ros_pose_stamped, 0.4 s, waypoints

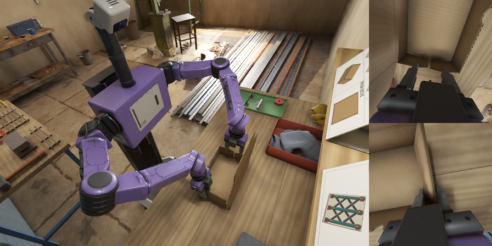R 477 -138 34, 19 -5 -98, -3 -100 5, 31. L 522 99 81, 0 -1 -100, -100 3 0, 60. Base. Camera 649 -418 815, -44 56 -71, 85 51 -13
right_pose: {position: {x: 0.4766, y: -0.1378, z: 0.0336}, orientation: {x: 0.995, y: -0.011, z: 0.097, w: 0.025}}
right_gripper: {position: 0.0310}
left_pose: {position: {x: 0.5220, y: 0.0990, z: 0.0805}, orientation: {x: 0.697, y: -0.717, z: 0.002, w: 0.005}}
left_gripper: {position: 0.0603}
base: {forward: 0.0000, left: 0.0000, turn_left: 0.000}

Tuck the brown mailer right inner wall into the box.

right_pose: {position: {x: 0.4780, y: -0.1439, z: 0.0236}, orientation: {x: 0.994, y: -0.010, z: 0.101, w: 0.036}}
right_gripper: {position: 0.0151}
left_pose: {position: {x: 0.5231, y: 0.0993, z: 0.0742}, orientation: {x: 0.697, y: -0.717, z: 0.003, w: 0.003}}
left_gripper: {position: 0.0599}
base: {forward: -0.0001, left: 0.0000, turn_left: 0.000}
